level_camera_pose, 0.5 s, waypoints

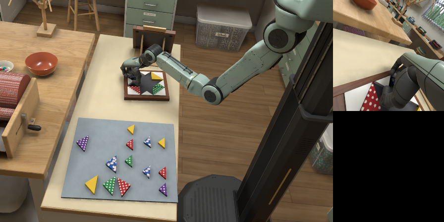R -41 1143 1423, 0 100 0, -71 0 71, 22, tips 22 28 129, 22 84 131, 8 53 80, -13 50 71. Base. Camera 1169, 9 68 73, 99 -13 0
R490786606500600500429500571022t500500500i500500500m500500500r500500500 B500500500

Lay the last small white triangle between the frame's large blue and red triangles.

R490786606500600500429500571020i500499500
